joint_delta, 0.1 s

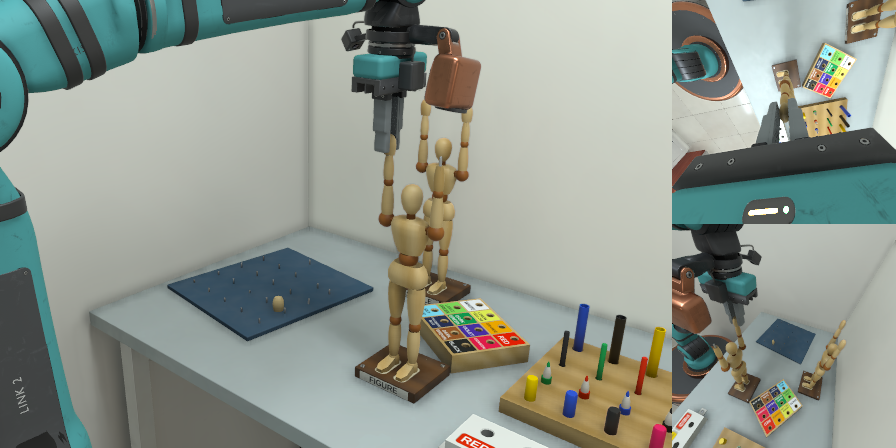R joints 9 -9 93 0 96 80, 546 -75 360, 0 0 -100, 100 3 0, 13. Camera -200 -627 577, 71 61 -34, 66 -75 2

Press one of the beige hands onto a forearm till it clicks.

R498499500496499502513
